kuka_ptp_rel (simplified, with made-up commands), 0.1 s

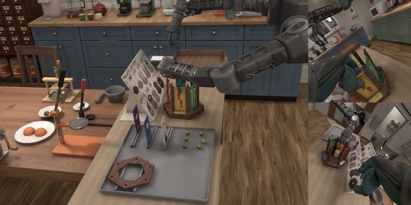R joints 70 68 -68 79 -68 69 124, 574 -410 295, 0 0 -100, 50 87 0, 28, tips 15 26 124, 24 68 125, 6 69 125, -10 41 66. L joints 64 16 -76 65 106 -69 -69, 526 -36 168, -8 -8 -99, 31 95 -10, 15, tips 15 -31 125, 20 -62 126, 4 -60 125, -13 -60 123. Torso joints 514. Base. Camera 435 1578 988, 13 -87 -48, -99 -11 -7

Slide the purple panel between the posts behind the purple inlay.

R: GRIP(27.1)
L: GRIP(17.5)
